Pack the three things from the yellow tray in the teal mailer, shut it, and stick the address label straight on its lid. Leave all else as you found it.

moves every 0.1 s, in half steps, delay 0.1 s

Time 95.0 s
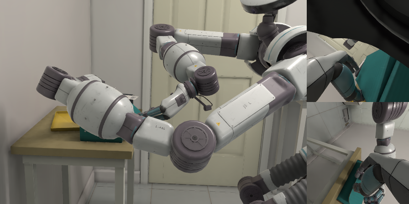C515 R495593550418542539464515408019t521539653i529576654m506581656e510532655 L447583555499577564444553436073t520490653i529397654m506397654e528590469

Ri500497499m500504501
Rm500503501 Lt506496500
Ri501500500m500502501 Lt506495501
Rm500501500
R494486500501500496500i500502501m499500500 L500500500500498494500t505495501
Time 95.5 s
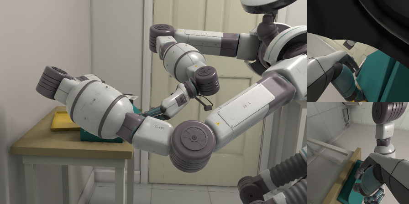C515 R495593550418542539464515408018t521539653i530574653m506582656e509532655 L447582555499577564444553436072t522489653i529397654m506397654e528589469

R490464500500500490500i500503501m500499500 L496498499500498484500
R484444500499500480500i500504501m500499500 L492496500499498478500t505496500
R484436502499502471500i500505501m500499500e513452534 L492496500500498475500t504496500
R482432502499502469500i500506502m500499500 L494498500499498480500t504495500
R480432501497500470500m500499500 L498498499500498490500
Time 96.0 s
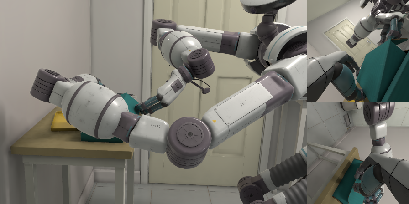C515 R493581550427557539467521408018t521539653i530575654m505579655e512523661 L446582554511576564454561435071t522488654i529397654m506397654e525588473

R477440500497500472500i499505501
R476450502498500476500i499504501m500499500
R482468501498500484500
R488484501i500504501 Lt504495499
hold
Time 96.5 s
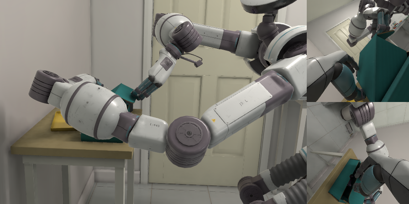C515 R489571550438569537472525407018t521539653i529577655m506577655e514519666 L446582554511576564455561435071t522488654i529396654m506397654e525588473

hold
R496502501501502504500 Li501501501
R490516500502502516500e498498490 L502500500t503496500
R483530498501500529500e495506489 L502502500
R475538500501500531500 L502508500t503496501
